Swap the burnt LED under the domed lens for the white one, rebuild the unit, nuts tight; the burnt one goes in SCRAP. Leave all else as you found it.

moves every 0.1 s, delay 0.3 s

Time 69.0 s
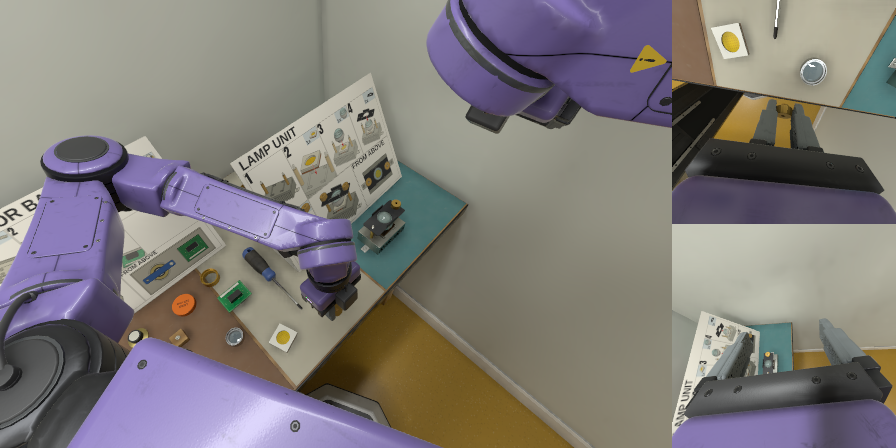C556 R552555330549562562578500438094e592515246 L499648297516597482571501571022e408583318 E518556

L493540500488498486500
L496533500
L498523500
L499514499499500499500
hold
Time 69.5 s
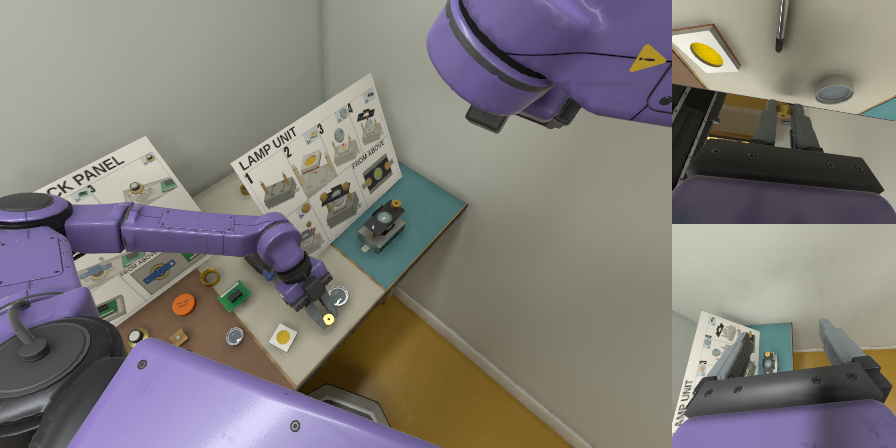C556 R552555330549562562578500438094e592515246 L496664297543580457570500571022e395591307 E518556

hold
hold
hold
L500500500500500500510
L500500500500500500509
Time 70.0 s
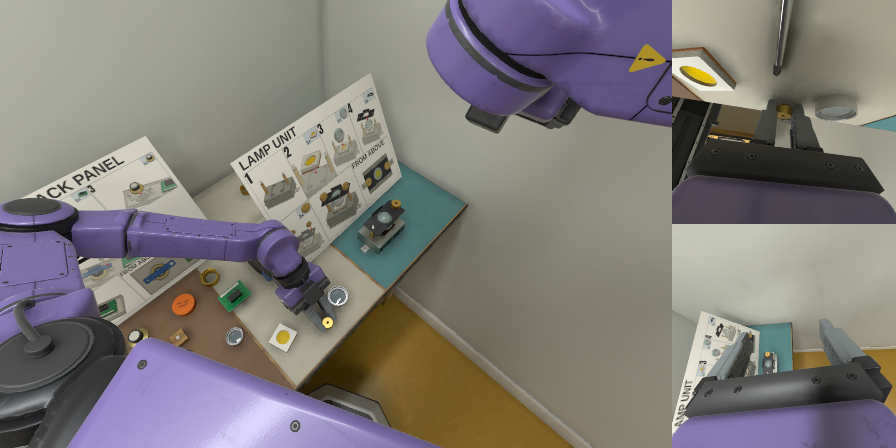C556 R552555330549562562578500438094e592515246 L495667297544579457570500571022e395592307 E518556

hold
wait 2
L499497501
L498493502
L496486504
L494479505
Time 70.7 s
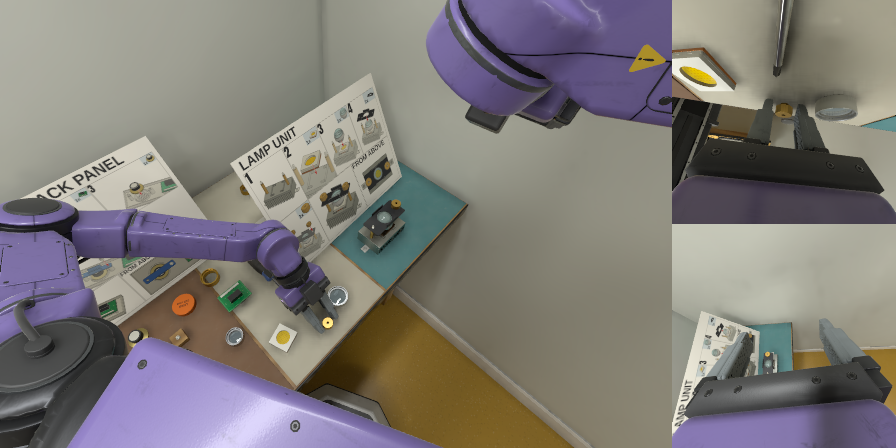C556 R552555330549562562578500438094e592515246 L495667297544579457570500571031e395592307 E518556

L493472506503500503500
L494467505506501506500
L497464504512501512500
L500465501518501519500
L503473499524501525500
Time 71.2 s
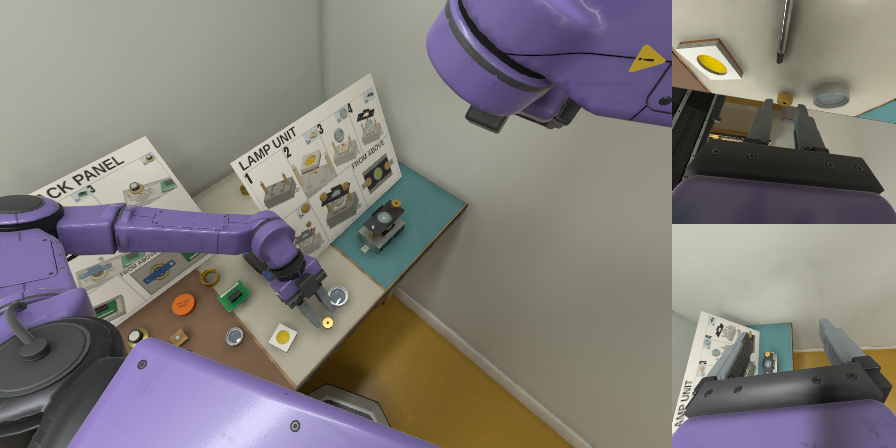C556 R552555330549562562578500438094e592515246 L493659299542581459570500571031e392588305 E518556

L504484498528500528500
L503498499527499527500
L501507500523498522500
L500511501517498516500
L499511501
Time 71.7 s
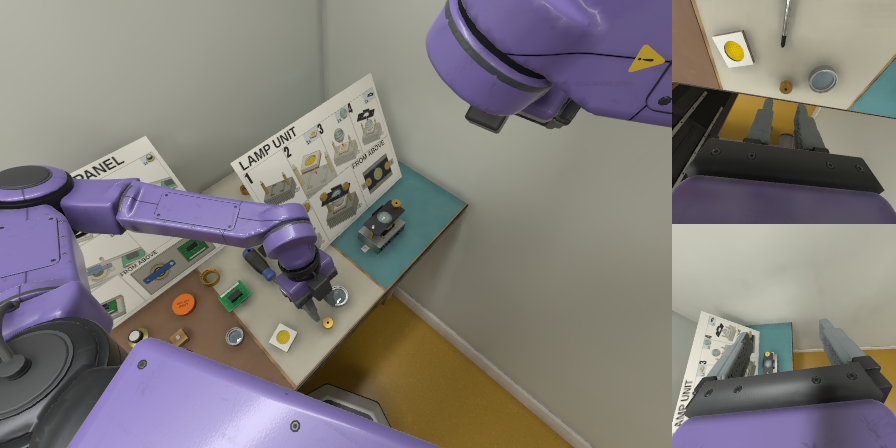C556 R552555330549562562578500438094e592515246 L494650299514598485571501570031e403582316 E518556

L499508501506500505500
L499505500
hold
hold
hold
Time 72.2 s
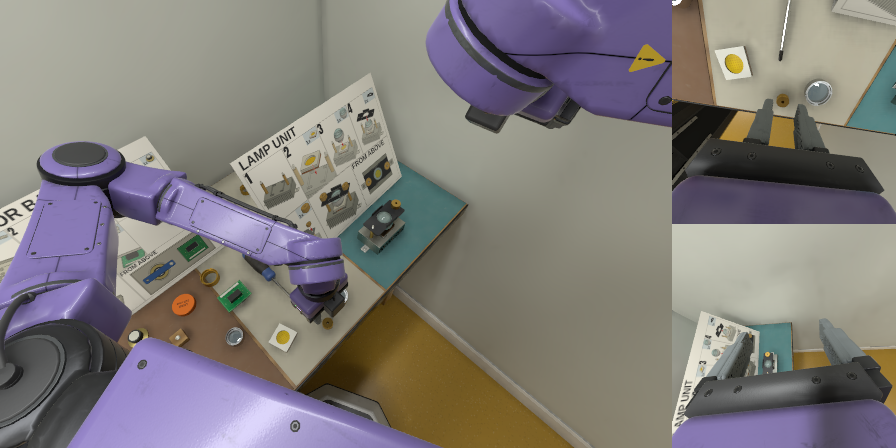C556 R552555330549562562578500438094e592515246 L493653299500600500570500571031e415581322 E518556

L502494503500506500500
L505486507500514500503
L512471516500528500500e507482504
L518459523500542501500
L523450530501554501500
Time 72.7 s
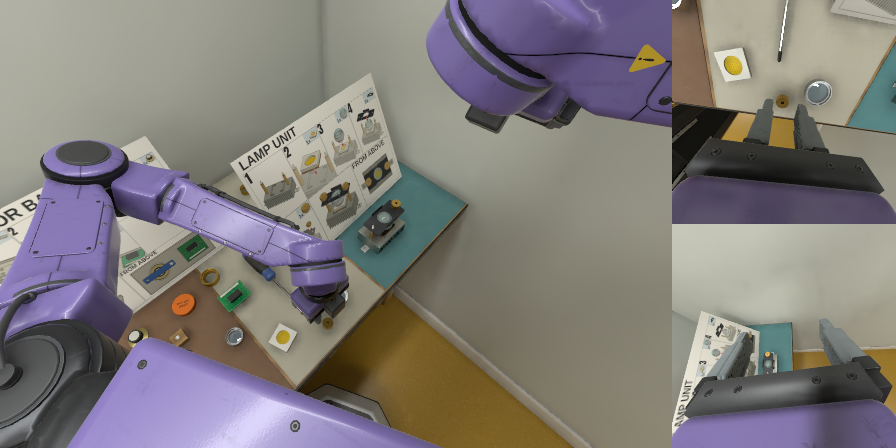C556 R552555330549562562578500438094e592515246 L494652300500600501574500567034e415580322 E518556

L525448534501562501500
L526451536501567500500
L526457537501569500500
L526467537501570500500
L525476537501571499500
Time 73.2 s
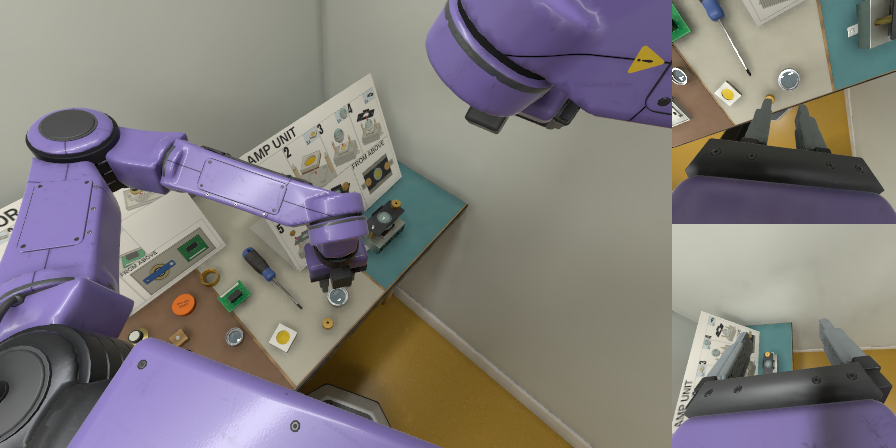C556 R552555330549562562578500438094e592515246 L502635311500600502600500505034e420567324 E518556

L524488537501571499500e518486501
L523497538500572499500e518493502
L522507538500572500500e522499504
L522513538500572500500
L522520537501571500500
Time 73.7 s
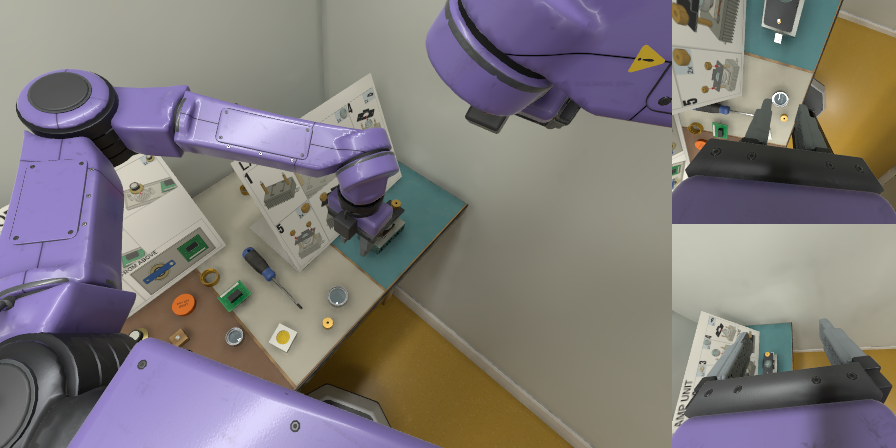C556 R552554330549562562578500438094e592515246 L512626325502600501562500422034e428557325 E518556

L522524536501571500500
L522525537501571500500
L523523537501571500500
L524519537501571500500
L525516537501572500500
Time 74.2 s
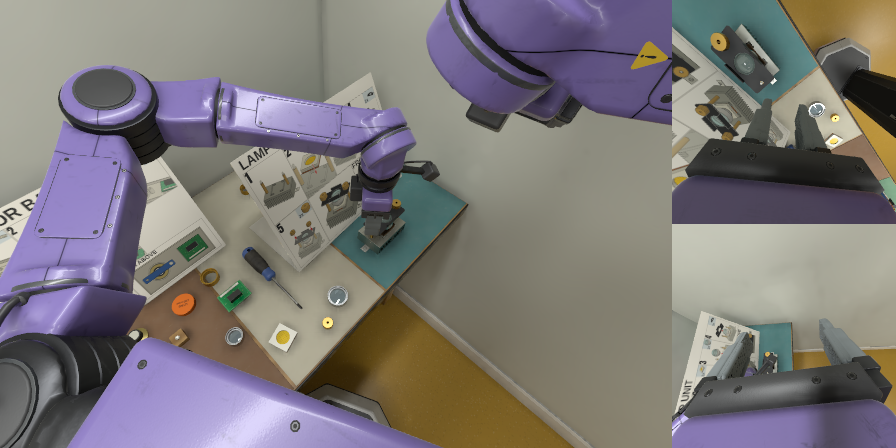C556 R552555330549562562578500438094e592515246 L520633339501600499472500404034e439559327 E518556

L527511537501571500500
L527507537501570500500
L525507533502563500500
L522510527502554500500
L516517520502539500500
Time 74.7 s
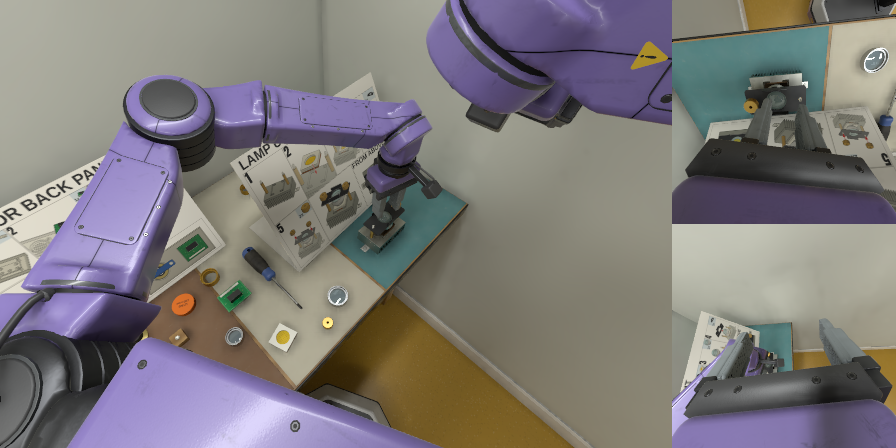C556 R552555330549562562578500438094e592515246 L530638354500600499405500468034e454562327 E518556

L510522512501525500500
L505523507501513500500
L502519503500506500500
L501512501
L500506500
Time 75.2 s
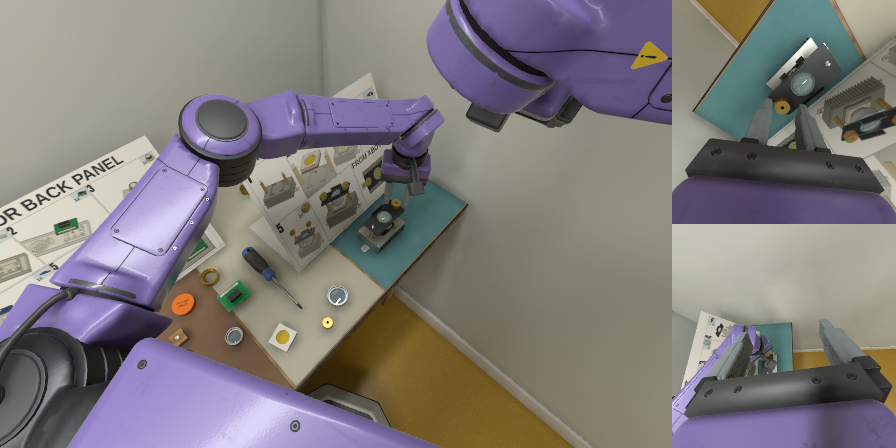C556 R552555330549562562578500438094e592515246 L537644362500600500402500519034e465568325 E518556

hold
hold
hold
L500500500500492500478
L500500500501482500500
L500500500501463500500
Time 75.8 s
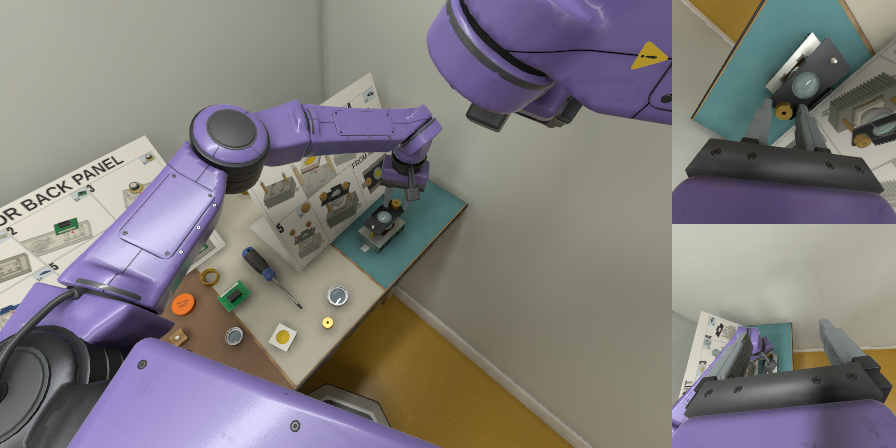C556 R552555330549562562578500438094e592515246 L537647362500600500402500521034e466569325 E518556

L500500500500445500500
L500501500500432499500
L500501500500426499500
L500501500500424499500
L500501500500423499500
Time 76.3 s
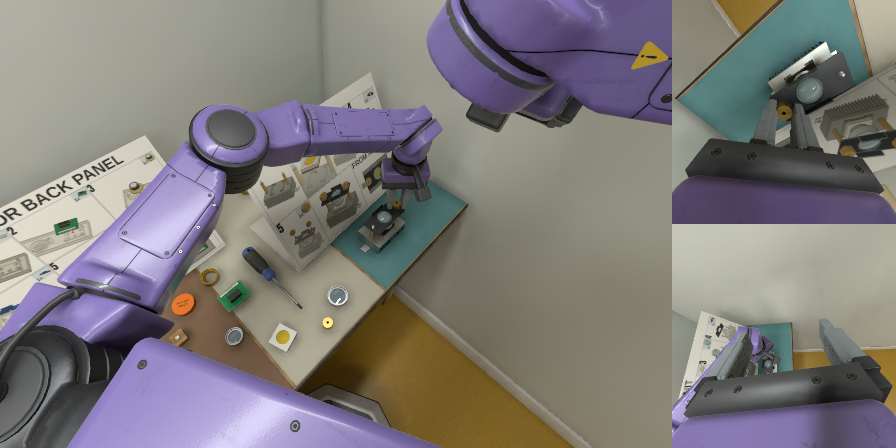C556 R552555330549562562578500438094e592515246 L537647362500600500402500481023e465570325 E518556

L500501500500423499500
L500501500500423499500
L500501500500423499500
L499501500500422500500
L499501500500422500500
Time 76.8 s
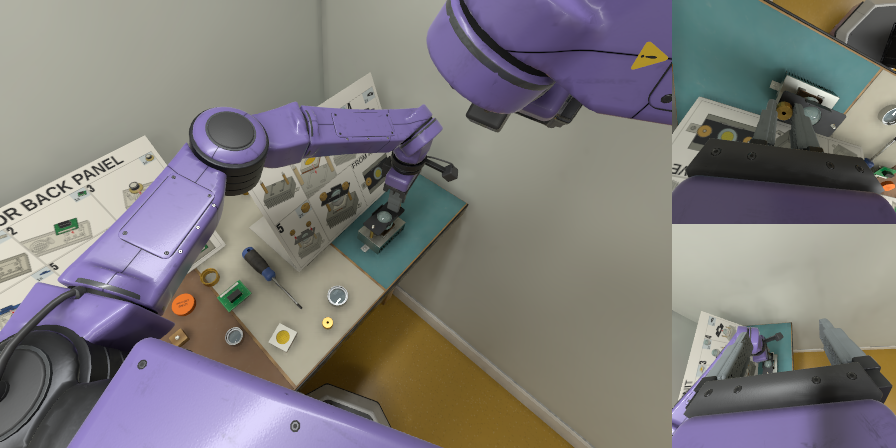C556 R552555330549562562578500438094e592515246 L537647362500600500465500406023e465571325 E518556

L499501500500422500500
L499501500500423500500
L500501499500423500500
L500501499500423500500
L500501499500422500500
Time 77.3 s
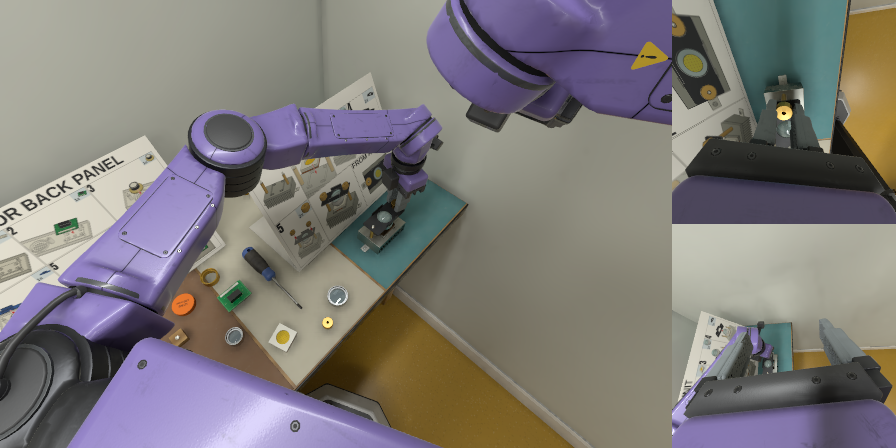C556 R552555330549562562578500438094e592515246 L537647362500600500564500423023e464572325 E518556

L500501499500422500500
L500501499500422499500
L500501499500423499500
L500501499500423499500e497508501
L500501499500423499500
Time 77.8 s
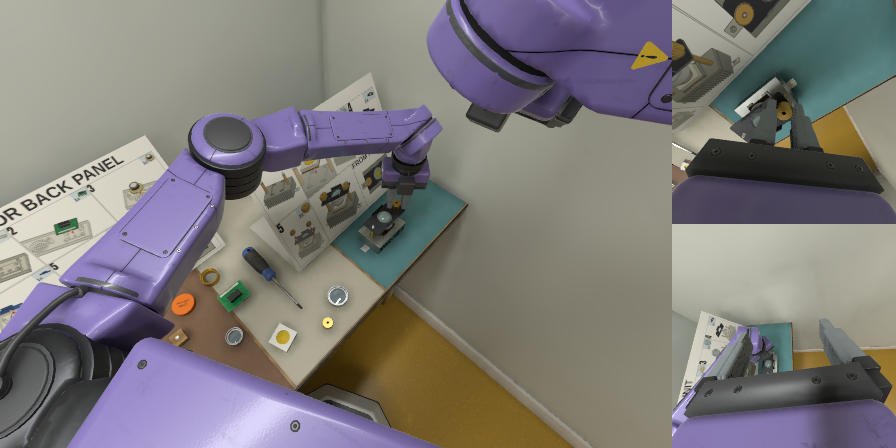C556 R552555330549562562578500438094e592515246 L537647362500600500599500516023e464573325 E518556

L500501499500423499500
L500501499500423499500
L500501500500426499500
L500501500500445499500
hold
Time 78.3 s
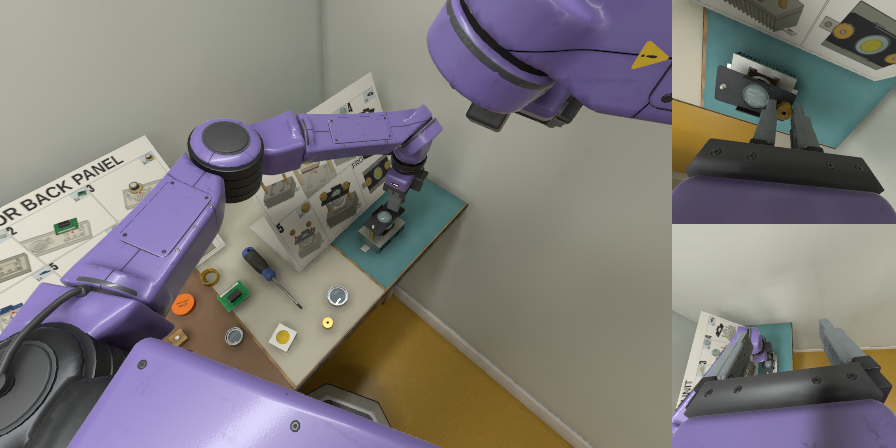C556 R552555330549562562578500438094e592515246 L537647362500600501536499593023e463576325 E518556

hold
hold
hold
hold
L500501500500508500510
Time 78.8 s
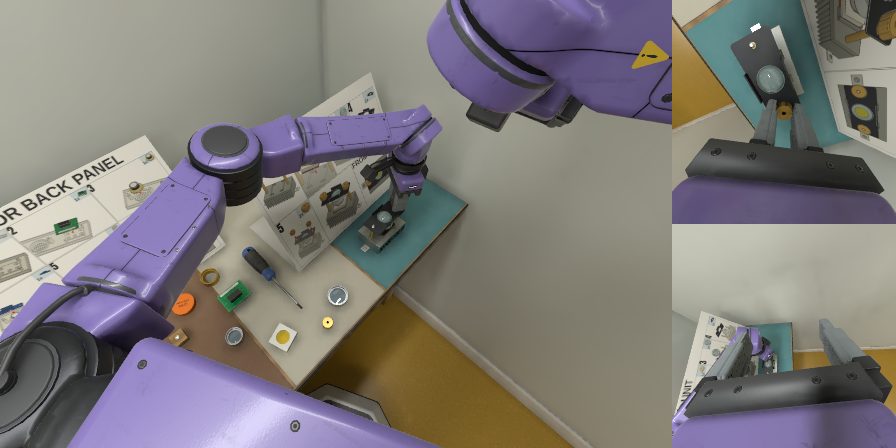C556 R552554330549562562578500438094e592515246 L537647362500600501479499598023e463577325 E518556

L500500500500518500509
L500500500500536500500
L500499500500552500500
L500499500500564500500
L500500499500569500500
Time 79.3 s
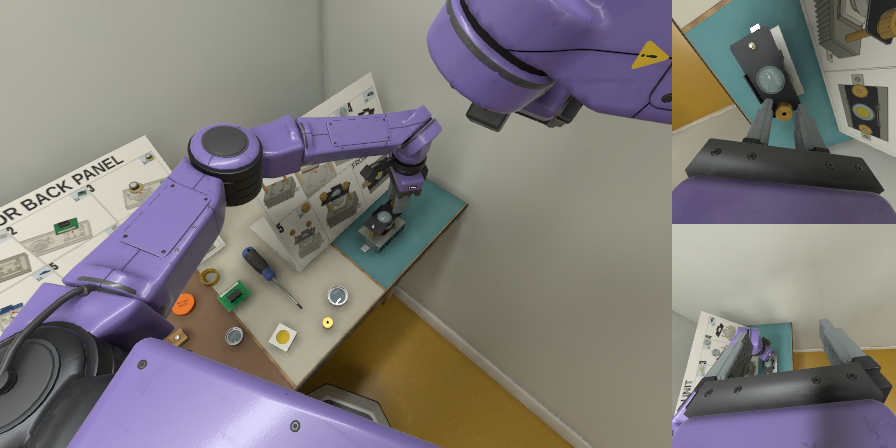C556 R552554330549562562578500438094e592515246 L537647362500600501489499599032e463577325 E518556

L500500500500571500500
L500500500500572500500
L500500500500572501500
L500500500500573501500
L500500500501573500500
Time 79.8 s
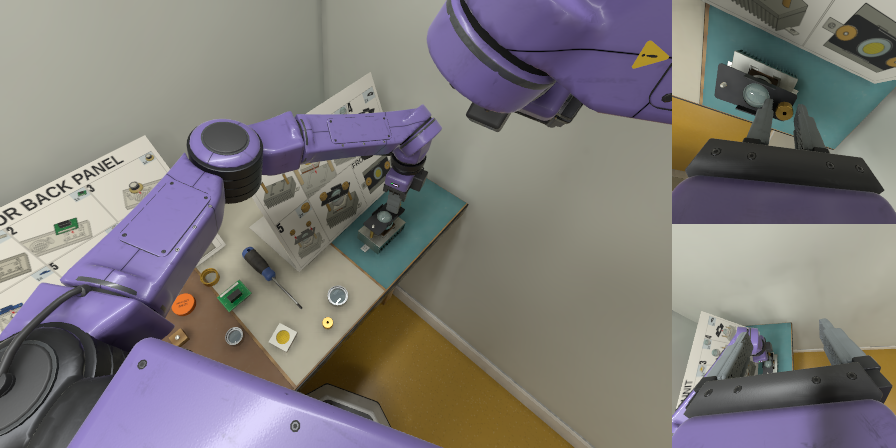C556 R552554330549562562578500438094e592515246 L537647362500600500568500574032e463575325 E518556

L500500500500573500500
L500499500500572500500
L500499500500572500500
L500500500500572500500
L500500499500572500500
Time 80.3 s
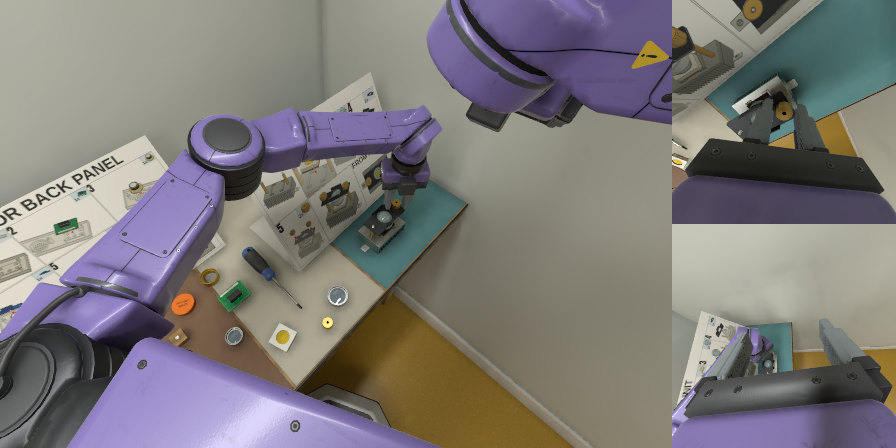C556 R552554330549562562578500438094e592515246 L537647362500600500599500485032e464573325 E518556

L500500499500572500500
L500500500500572500500
L500500500500573500500
L500499500500573500500
L500499500500573500500
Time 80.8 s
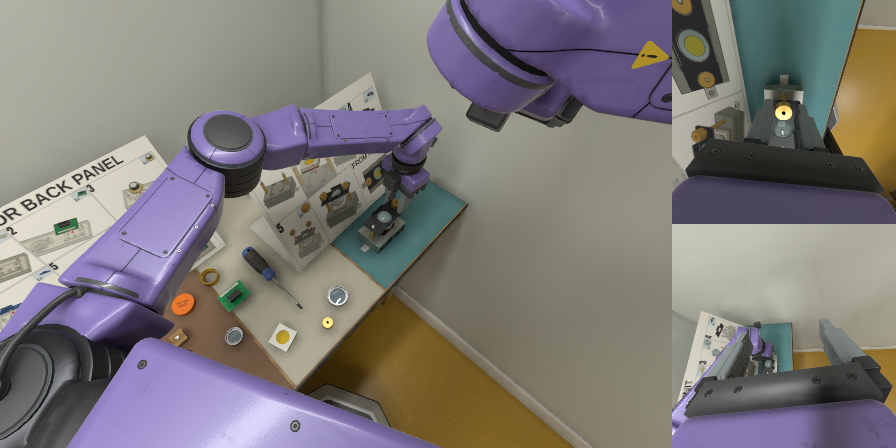C556 R552554330549562562578500438094e592515246 L537647362500600500543500410032e464572325 E518556

L500500500500572500500
L500500500500572500500
L500500500500572500500
L500500500500572500500
L500500500501572500500
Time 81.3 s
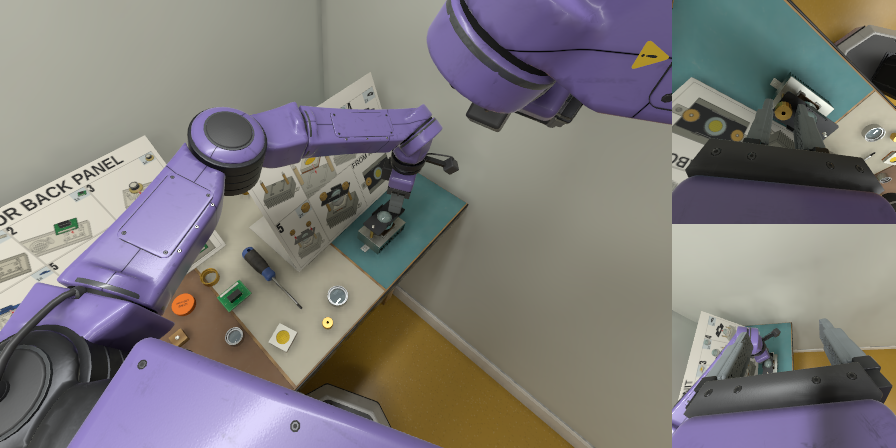C556 R552554330549562562578500438094e592515246 L537647362500600500449500414032e465570325 E518556

L500500500501572500500
L500500500500569501500
L499500500500551501500
hold
L500499500500513500500
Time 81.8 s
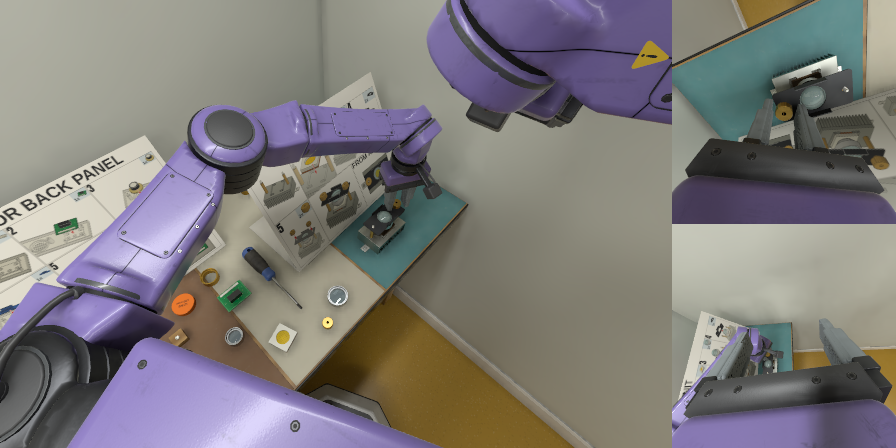C556 R552554330549562562578500438094e592515246 L537647362501600501400501493032e465570325 E518556

hold
hold
L500500500
L500500500500499500481
L500500500500492500500
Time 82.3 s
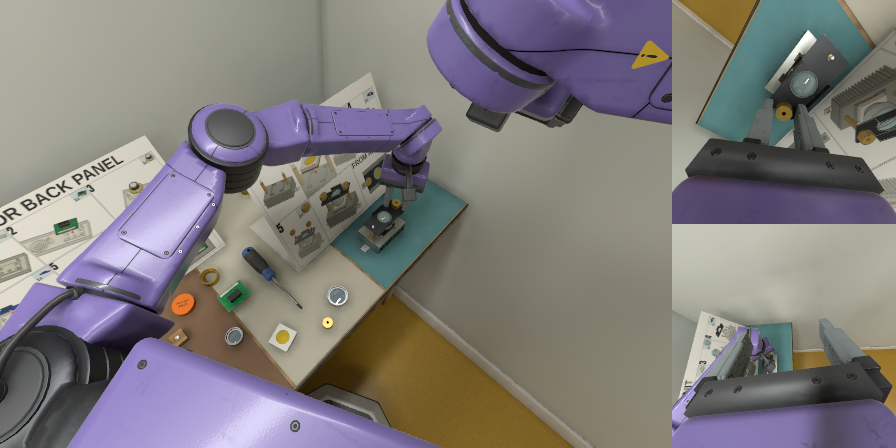C556 R552554330549562562578500438094e592515246 L537647362500600500404500528032e465569325 E518556

L500500500500482500500
L500500500500463500500
L500500500500445500500
L500500500500432500500
L500500500500426500500
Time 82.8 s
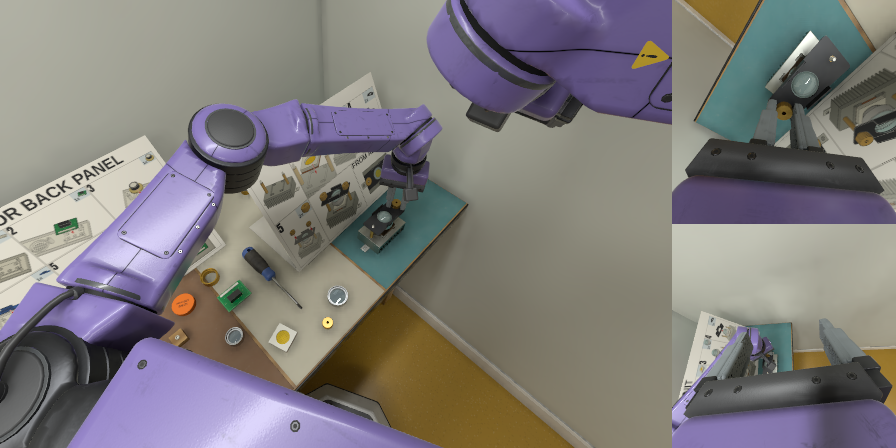C556 R552554330549562562578500438094e592515246 L537647362500600500402500518023e465569325 E518556

L500500500500424500500
L500500500500423500500
L500500500500423500500
L500500500500423500500
L500500500500423500500
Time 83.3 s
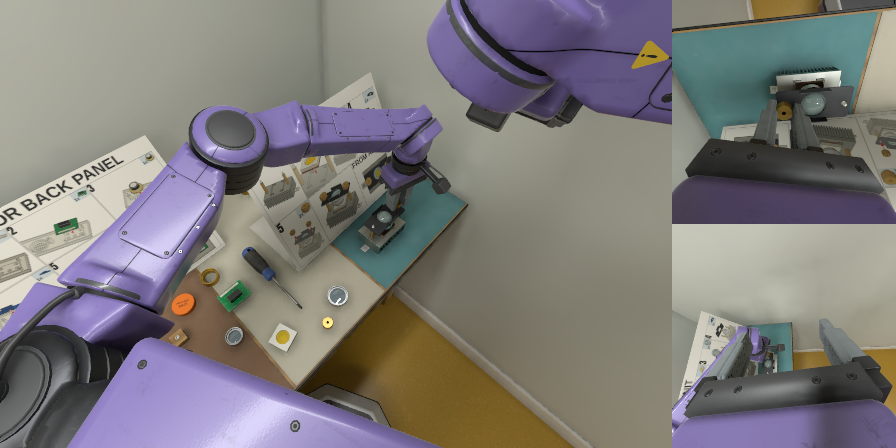C556 R552554330549562562578500438094e592515246 L537647362500600500425500433023e465570325 E518556

L500500500500422499500
L500500500500422499500
L500500500500422500500
L500500500500423500500
L500500500500423500500
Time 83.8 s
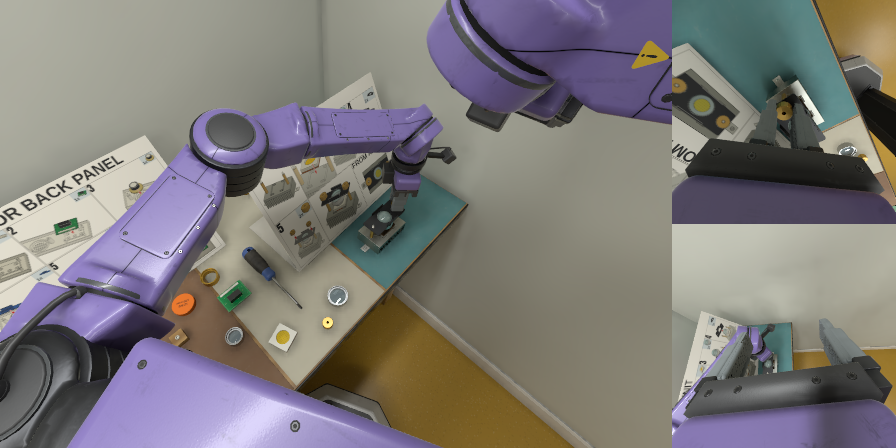C556 R552554330549562562578500438094e592515246 L537647362500600500520500402023e465571325 E518556

L500500500500423500500
L500500500500422500500
L500501499500422500500
L500501499500423500500
L500501499500423500500
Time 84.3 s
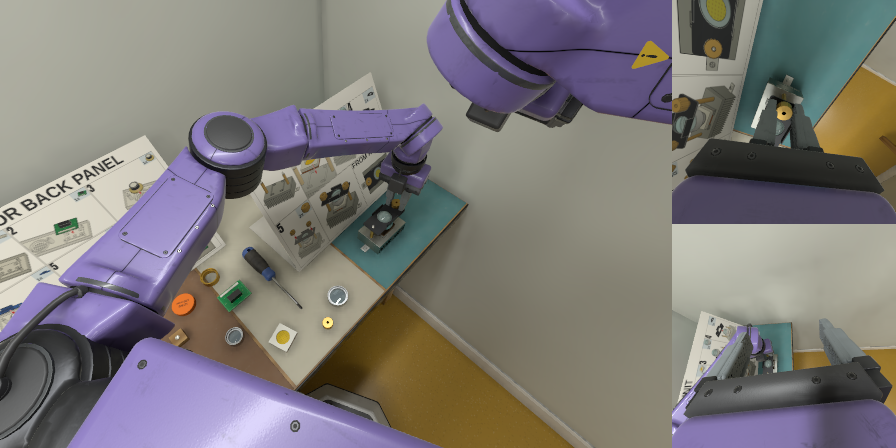C556 R552554330549562562578500438094e592515246 L537647362500600500595500468023e464573325 E518556

L500501499500423500500
L500501500500423500500
L500501500500422500500
L500501500500422500500
L500501500500422500500
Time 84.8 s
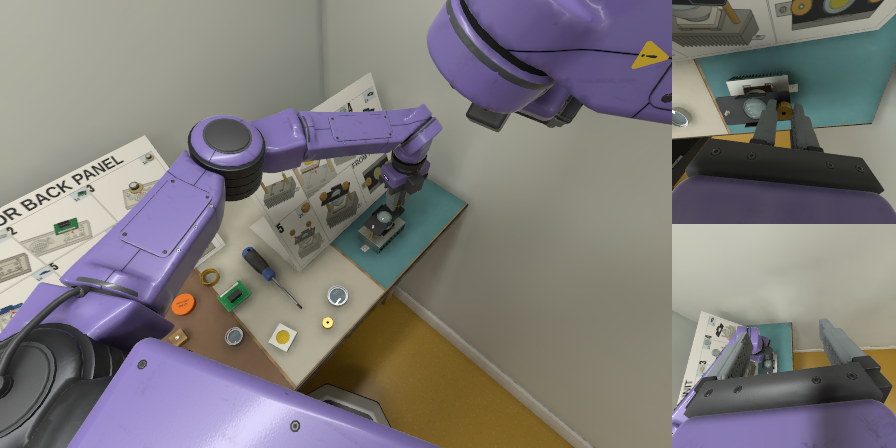C556 R552554330549562562578500438094e592515246 L537647362500600500576500565023e464574325 E518556

L500501500500423500500
L500501500500427500500
L500501500500446500500
L500501500500468500500
hold
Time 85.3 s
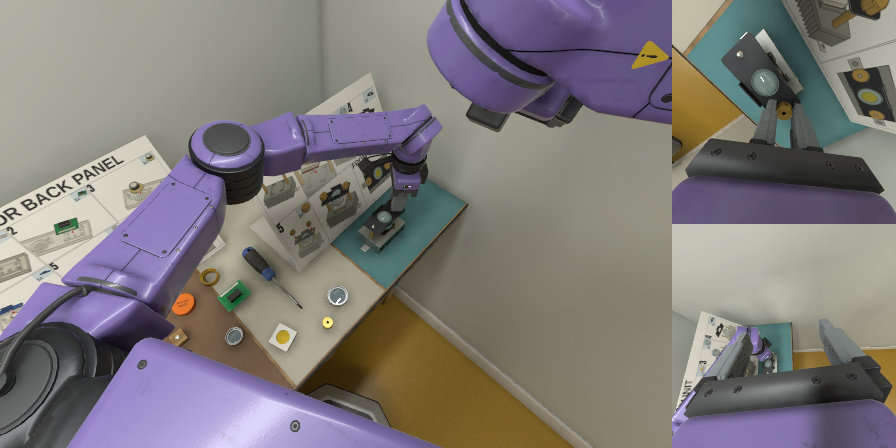C556 R552554330549562562578500438094e592515246 L537647362500600500481500598023e463576325 E518556

hold
hold
hold
L500501500500508500510
L500500500500518500500
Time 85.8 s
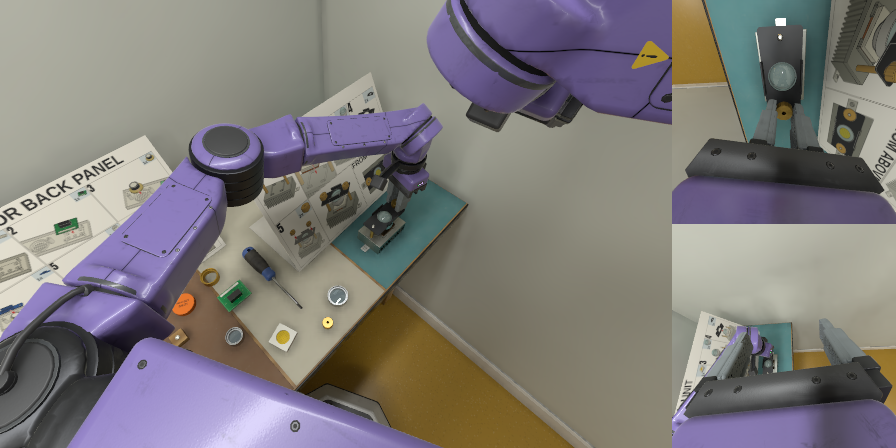C556 R552554330549562562578500438094e592515246 L537647362500600500446500584023e463577325 E518556

L500500500500536500500
L500499500500552500500
L500499499500563500500
L500499499500569500500
L500500500500570500500
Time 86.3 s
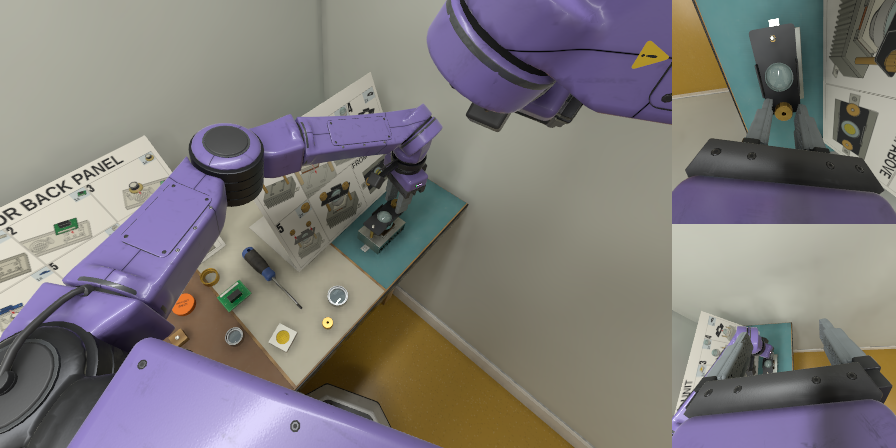C556 R552554330549562562578500438094e592515246 L537647362500600500466500594033e463576325 E518556

L500500500500571500500
L500500501500571500500
L500500500500572500500
L500500500500572500500
L500500499500571500500
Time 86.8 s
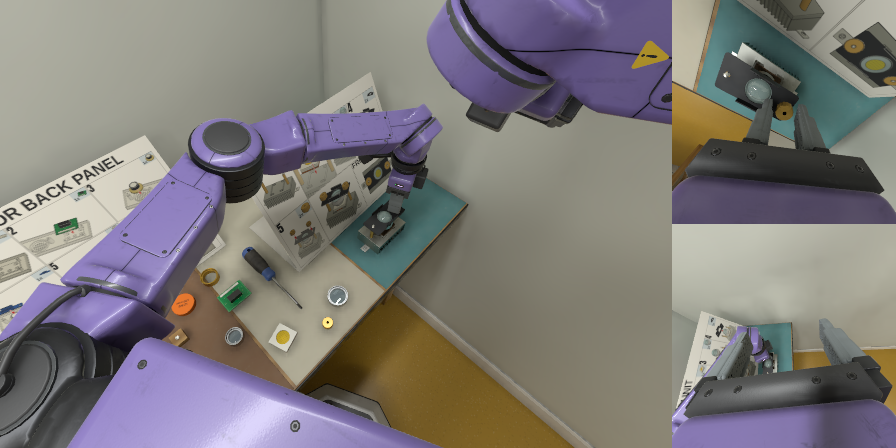C556 R552554330549562562578500438094e592515246 L537647362500600500554500584033e464574325 E518556

L500499500500571500500
L500499500500571500500
L500500500500571500500
L500500500500572500500
L500500500500572500500
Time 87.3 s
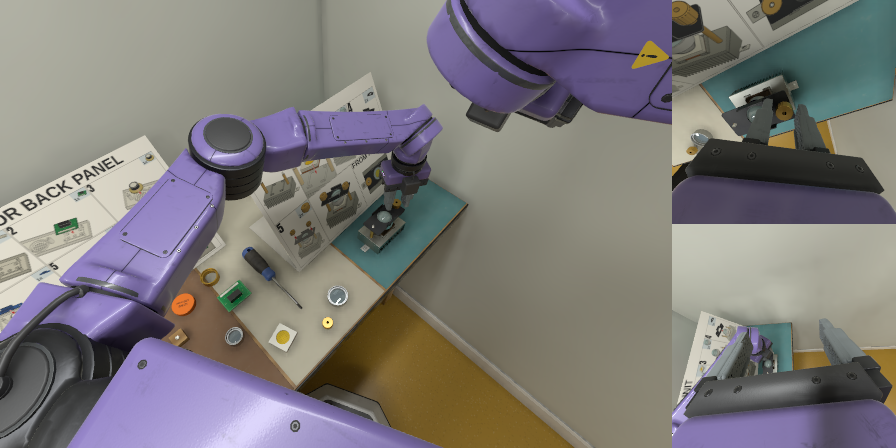C556 R552554330549562562578500438094e592515246 L537647362500600500600500503033e464573325 E518556

L500500500500572500500
L500500500500571500500
L500500500500571500500
L500499500499571500500
L500499500500571500500
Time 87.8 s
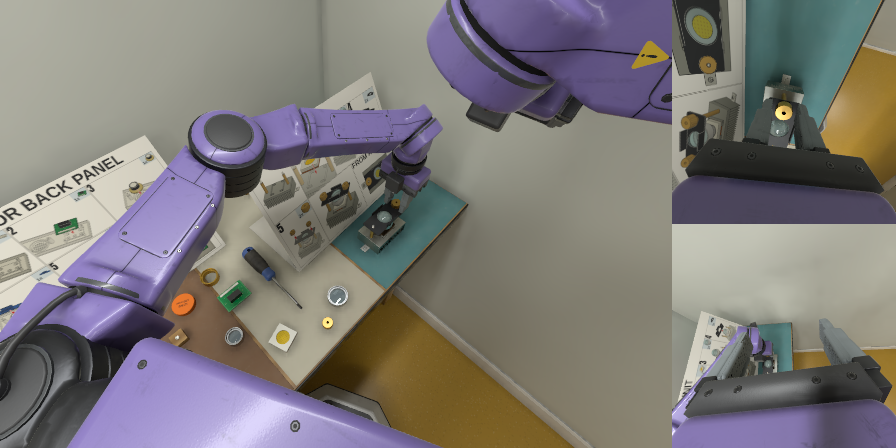C556 R552554330549562562578500438094e592515246 L537647362500600500559500419033e465571325 E518556

L500500500500571500500
L500500500500571500500
L500500500500571500500
L500500500500572500500
L500500500500572500500
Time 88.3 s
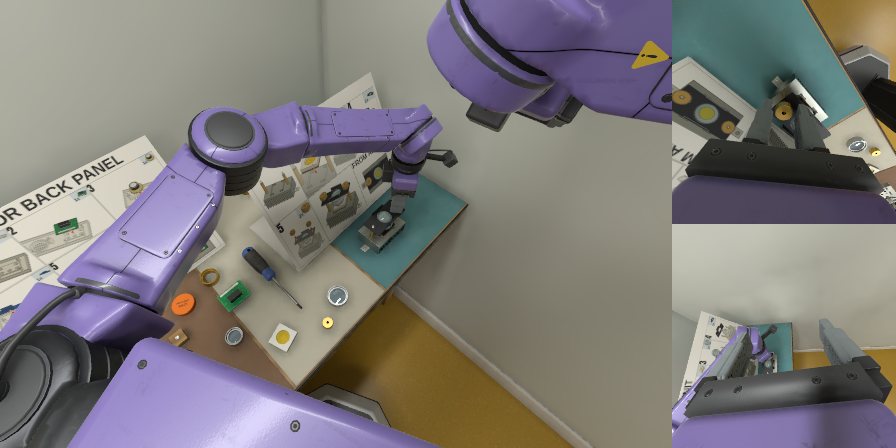C556 R552554330549562562578500438094e592515246 L537647362500600500468500405033e465570325 E518556

L500500500500568500500
L500500500500550500500
hold
hold
L500499500500504501500
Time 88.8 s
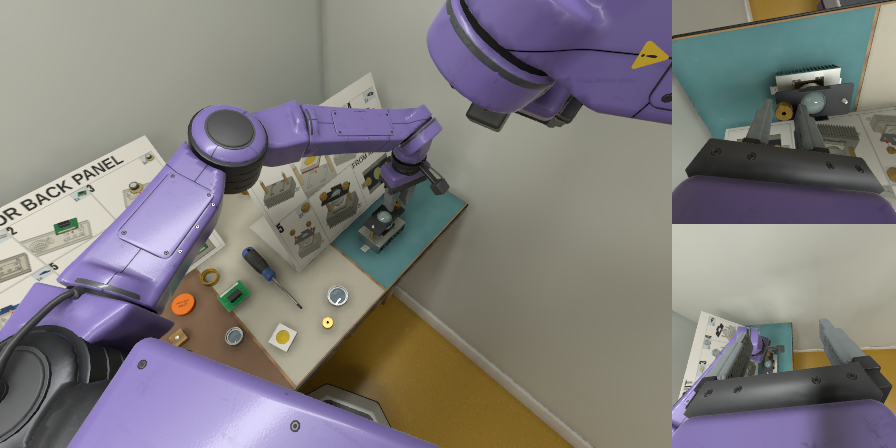C556 R552554330549562562578500438094e592515246 L537647362500600500405500470033e465570325 E518556

hold
hold
hold
L500500499500492499480
L500500499500482499500
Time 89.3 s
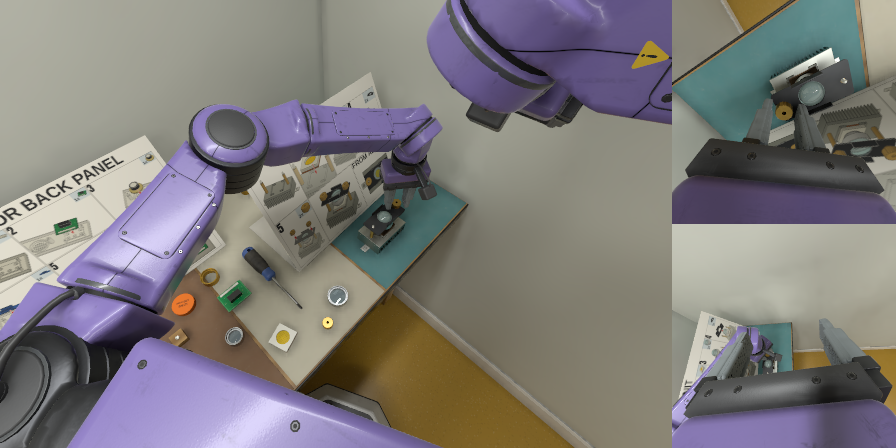C556 R552554330549562562578500438094e592515246 L537647362500600500401500487033e466569325 E518556

L499500499500463499500
L500500500499445500500
L500500500499432500500
L500500500500426500500
L500500500500424500500
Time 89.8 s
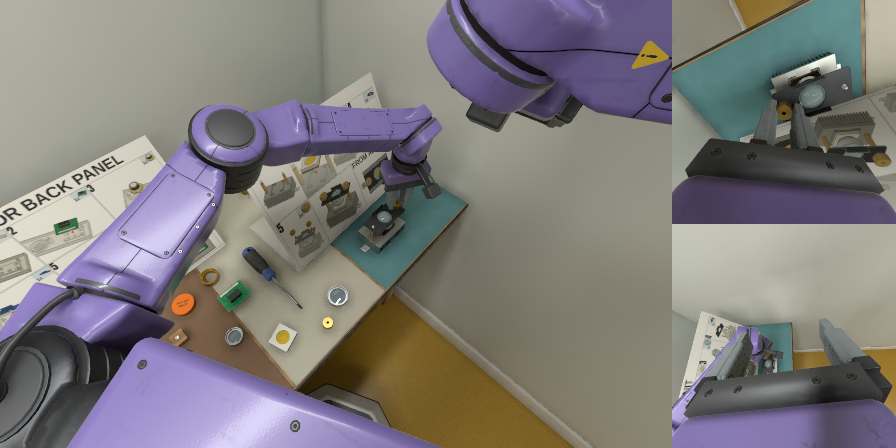C556 R552555330549562562578500438094e592515246 L537647362500600500406500465022e465570325 E518556

L500500500500423500500
L500500499500423500500
L500500499500423500500
L500500499500423500500
L500500499500422500500
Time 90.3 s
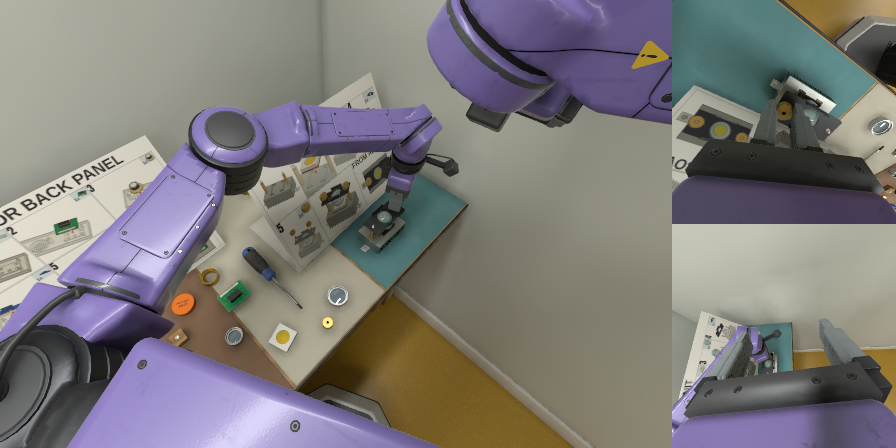C556 R552554330549562562578500438094e592515246 L537647362500600500478500402022e465571325 E518556

L500501499500422500500
L500501499500422500500
L500501499500423500500
L500501499500423500500
L500501499499423500500
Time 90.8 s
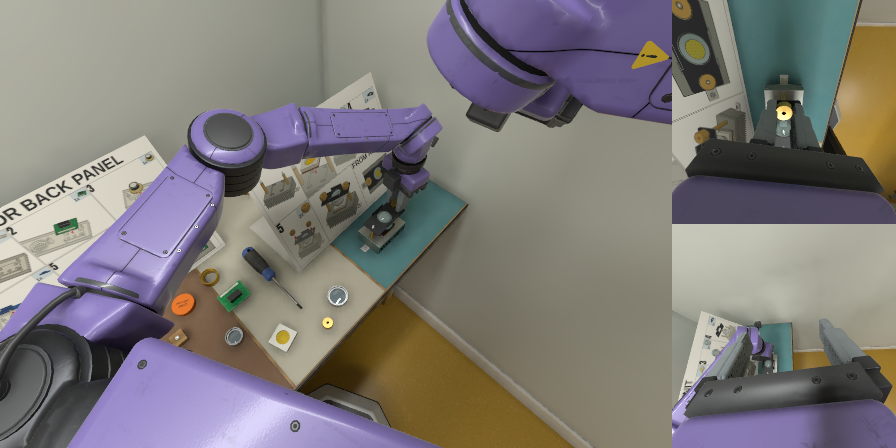C556 R552554330549562562578500438094e592515246 L537647362500600500574500432022e464572325 E518556

L500501499499423500500
L500501499499423500500
L500501499500422500500
L500501499500422500500
L500501499500422500500
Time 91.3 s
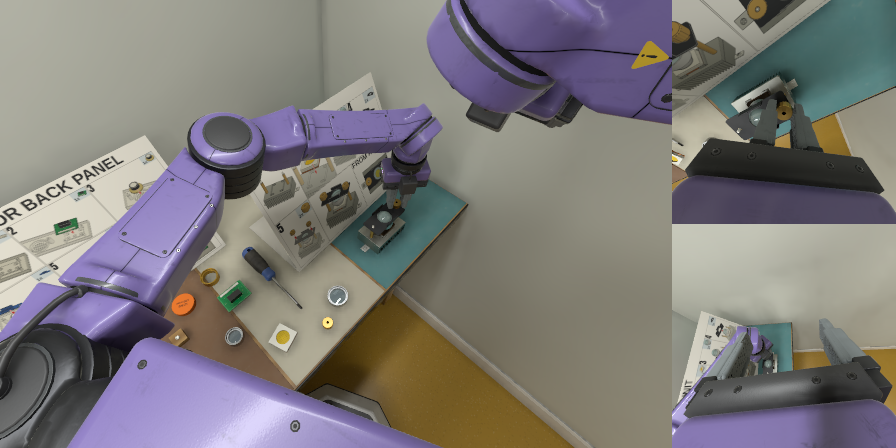C556 R552554330549562562578500438094e592515246 L537647362500600500596500529022e464573325 E518556

L500501499500423500500e497509500
L500501499500423499500
L500501499500423499500
L500501499499426499500
L500501499499445500500
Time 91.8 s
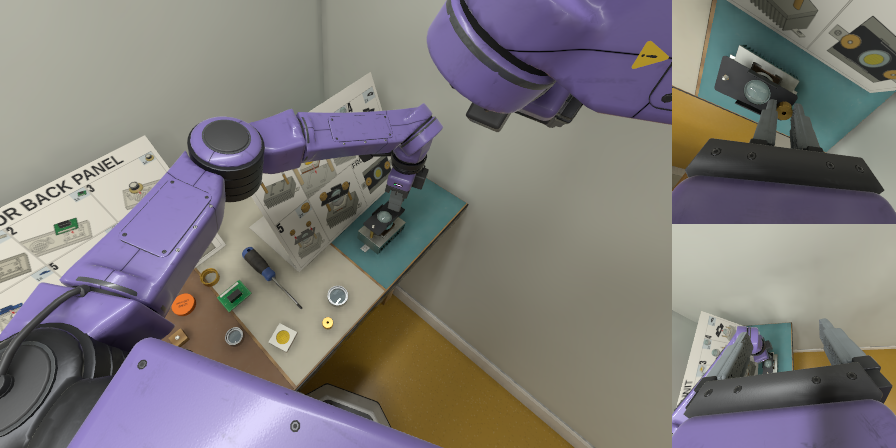C556 R552554330549562562578500438094e592515246 L537647362500600500523500597022e463575325 E518556

hold
hold
hold
hold
hold
